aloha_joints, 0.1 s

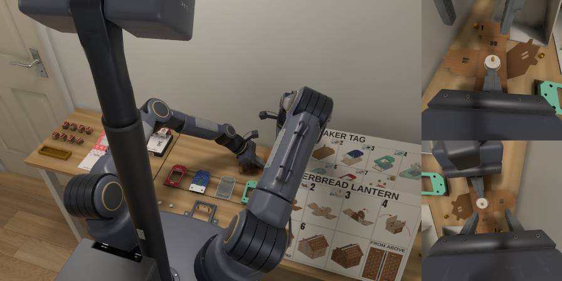R joints 0 60 -4 64 -15 53 89, 625 -202 108, 6 8 -100, 99 13 7, 60. L joints 0 91 29 56 -2 27 -84, 594 -161 17, 10 -74 -66, -99 -14 0, 0. Torso joints 572. Base. Camera -309 -215 974, 70 22 -68, 30 -95 0
[0.004, 1.584, 0.507, 0.983, -0.034, 0.473, -1.461, 0.00, 0.005, 1.044, -0.064, 1.122, -0.267, 0.922, 1.545, 0.55, 0.572, 0.000, 0.000, 0.000]

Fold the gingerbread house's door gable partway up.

[0.023, 1.579, 0.503, 1.003, -0.041, 0.475, -1.473, 0.00, 0.011, 1.042, -0.054, 1.103, -0.252, 0.961, 1.535, 0.55, 0.572, 0.000, 0.000, 0.000]
